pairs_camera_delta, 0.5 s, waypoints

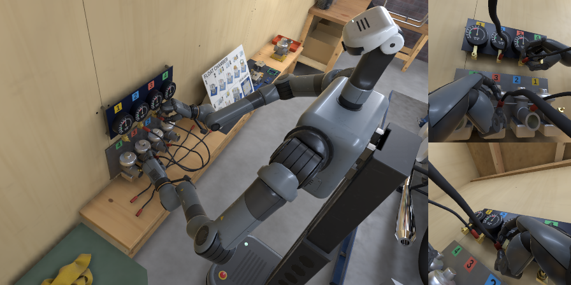R -224 -104 1168, -94 33 -2, -18 -54 -82, 3, tips 14 33 108, 25 59 111, 6 45 64, -14 43 57. L -245 59 1200, -18 -38 91, 65 65 40, 5, tips 17 -31 107, 25 -60 109, 6 -45 64, -14 -43 56. Base. Camera 1039, 14 -68 -72

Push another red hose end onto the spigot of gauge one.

R: position x=+6 y=-1 z=+1 grip=+5 thumb thumb_x=+2 thumb_y=-3 thumb_z=+0 index index_x=+0 index_y=+4 index_z=-2 middle middle_x=+0 middle_y=-1 middle_z=+11 ring ring_x=+0 ring_y=-2 ring_z=+9 | L: position x=+1 y=+3 z=-6 grip=+2 thumb thumb_x=+0 thumb_y=+1 thumb_z=+0 index index_x=+0 index_y=-3 index_z=+0 middle middle_x=+0 middle_y=+1 middle_z=+7 ring ring_x=+0 ring_y=+3 ring_z=+8 | base forward=+0 left=+0 turn_left=+0.0
